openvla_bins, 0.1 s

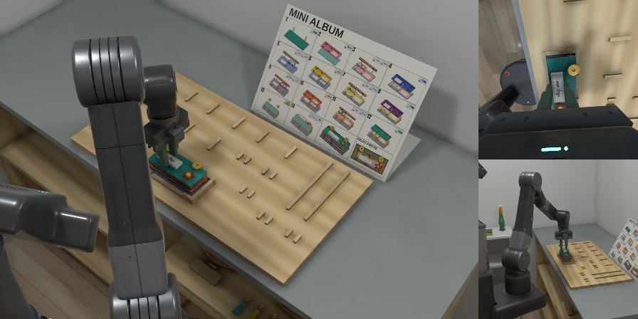R -166 -7 1435, 1 68 74, 63 -57 52, 21. Camera 1145, 0 -68 -74

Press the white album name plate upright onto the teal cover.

128 128 128 128 128 128 26
